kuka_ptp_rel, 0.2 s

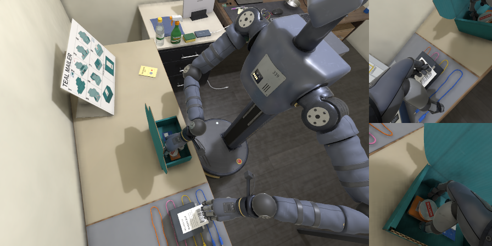R joints 40 8 -71 90 5 -87 74, 508 42 849, 0 0 -100, 100 -8 0, 63, tips 15 8 125, 24 86 125, 6 85 125, -10 41 64, -22 39 58. L joints 18 81 -39 119 60 -42 20, 452 342 942, -1 1 -100, -93 37 1, 83, tips 15 2 125, 21 -96 125, 4 -96 125, -12 -97 122, -27 -97 106. Torso joints 770. Base. Camera 669 267 1747, -28 -35 -90, -90 42 12

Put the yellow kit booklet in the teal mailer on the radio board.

R: PTP_REL {A1 0.96, A2 0.37, A3 -0.36, A4 1.38, A5 0.99, A6 -1.31, A7 0.37}
R: GRIP(62.9)
R: SET_ring({ring_x 0.0, ring_y -0.5, ring_z 0.9})
R: SET_little({little_x -0.3, little_y 0.0, little_z 1.5})
L: PTP_REL {A1 -0.08, A2 -0.05, A3 -0.05, A4 -0.05, A5 -0.12, A6 0.09, A7 0.03}
L: GRIP(82.9)
SET_torso({t1 0.9})
